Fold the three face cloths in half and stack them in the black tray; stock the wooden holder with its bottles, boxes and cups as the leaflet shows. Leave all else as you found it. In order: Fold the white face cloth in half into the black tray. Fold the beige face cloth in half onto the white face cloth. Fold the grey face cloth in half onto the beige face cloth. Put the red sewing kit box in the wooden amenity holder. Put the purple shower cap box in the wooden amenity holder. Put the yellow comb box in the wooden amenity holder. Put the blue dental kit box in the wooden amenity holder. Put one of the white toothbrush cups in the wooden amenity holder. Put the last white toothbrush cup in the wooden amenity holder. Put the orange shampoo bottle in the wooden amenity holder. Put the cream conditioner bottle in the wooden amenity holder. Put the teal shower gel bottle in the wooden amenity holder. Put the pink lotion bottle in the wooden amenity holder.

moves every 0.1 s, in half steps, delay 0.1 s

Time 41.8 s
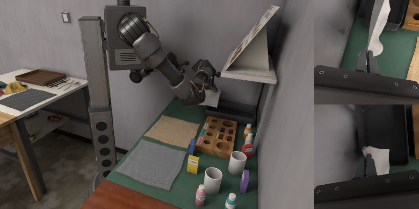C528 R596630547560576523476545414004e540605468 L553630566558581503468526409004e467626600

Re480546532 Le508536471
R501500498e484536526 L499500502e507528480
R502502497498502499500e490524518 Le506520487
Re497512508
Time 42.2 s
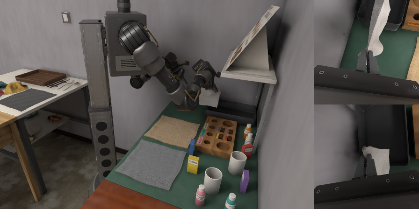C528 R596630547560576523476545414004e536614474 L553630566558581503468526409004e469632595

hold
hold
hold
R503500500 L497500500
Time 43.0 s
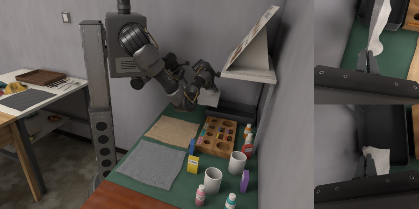C528 R597630547561576522475545414004e535614475 L553630566558581503468526409004e469633595

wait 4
Re497504490
Re490510486
hold
Re494508481
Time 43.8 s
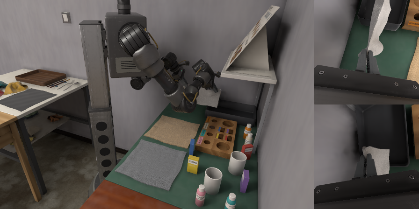C528 R596630547560577522475545414004e533616474 L553630566558581503468526409004e469633595

hold
Re493508483
hold
hold
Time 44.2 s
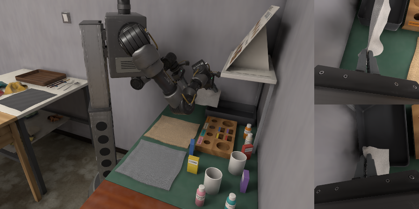C528 R596630547560577522475545414004e531617472 L553630566558581503468526409004e469632595

Re499502487
hold
hold
hold
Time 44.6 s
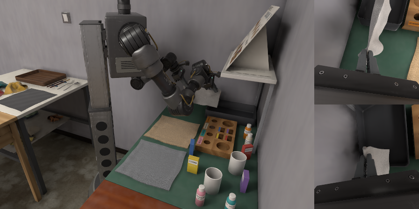C528 R596630547560576522475545414004e531618471 L553630566558581503468526409004e469632595

hold
hold
hold
hold
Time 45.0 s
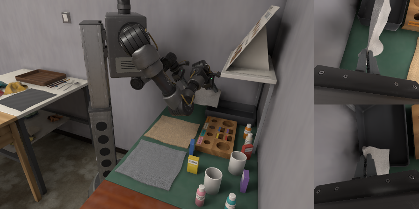C528 R597630547561576522475545414004e531618471 L553630566558581503468526409004e469632595

hold
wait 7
R518500498505500496500 L516494501503500500500
R536498501509498494500 L533488501505498496500
R547500499511496491500 L543486501507498497500
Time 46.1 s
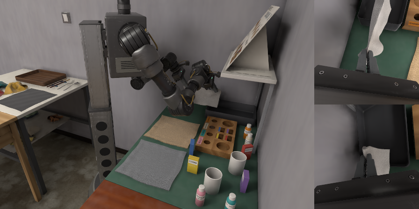C528 R598630547561575524476547415004e531617470 L555629566558581504469527409004e473632595

R547500499511496491500 L543488501507498497500
R546498498513498492500e520488478 L542488500507498497500
R544496499513498492500e519488479 L540488499507498497500
R546498498513498492500e517490480 L542488500507498497500
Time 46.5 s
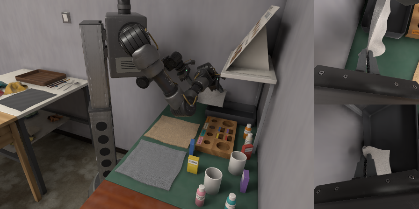C528 R608629547565569532481556419004e535616467 L565627566560579509471533410004e483629597

R546500498513496492500 L543488498507498497500
R546500498511496491500 L543490498507498497500
R544498497511498491500 L541492497507498497500
R542498495513498492500 L541494497505498496500
